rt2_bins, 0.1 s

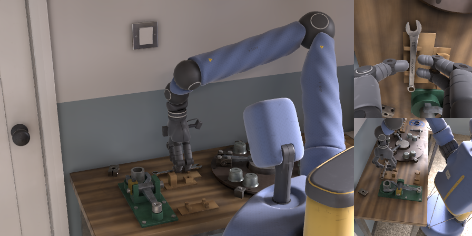R 586 -184 26, -1 0 -100, -90 43 0, 16, tips 0 -20 159, 15 18 160, -15 18 160. Camera -588 951 877, 67 -64 -38, -70 -72 -1

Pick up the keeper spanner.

0 128 128 125 128 128 128 229 128 128 128 128 128 128 128 128 128
